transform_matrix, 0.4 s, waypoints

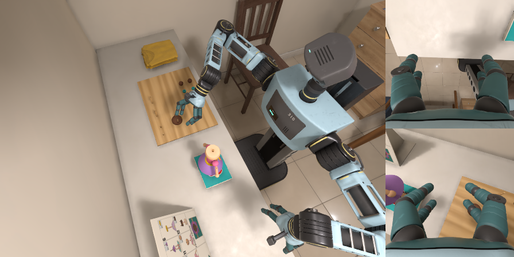R 510 -180 205, 66 25 -70, 35 -94 -1, 56, tips 19 -37 131, 19 36 131, -19 35 131, -19 -36 131. L 377 361 211, 0 0 -100, 0 -100 0, 112, tips 19 66 131, 19 -66 131, -19 -66 131, -19 66 131. Base. Camera 635 244 945, -16 -43 -89, -92 39 -2
right matrix: 0.662 0.350 0.663 0.510 0.240 -0.937 0.255 -0.180 0.710 -0.009 -0.704 0.205; gripper: 0.056; thumb: 0.019 -0.037 0.131; index: 0.019 0.036 0.131; middle: -0.019 0.035 0.131; ring: -0.019 -0.036 0.131
left matrix: 1.000 0.000 -0.001 0.377 0.000 -1.000 -0.001 0.361 -0.001 0.001 -1.000 0.211; gripper: 0.112; thumb: 0.019 0.066 0.131; index: 0.019 -0.066 0.131; middle: -0.019 -0.066 0.131; ring: -0.019 0.066 0.131
base: 0.000 0.000 0.000

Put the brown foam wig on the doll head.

right matrix: 0.603 0.345 0.719 0.532 0.221 -0.939 0.265 -0.291 0.766 -0.001 -0.642 0.089; gripper: 0.072; thumb: 0.019 -0.044 0.131; index: 0.019 0.044 0.131; middle: -0.019 0.045 0.131; ring: -0.019 -0.045 0.131
left matrix: 1.000 0.000 -0.002 0.377 0.000 -1.000 0.001 0.361 -0.002 -0.001 -1.000 0.211
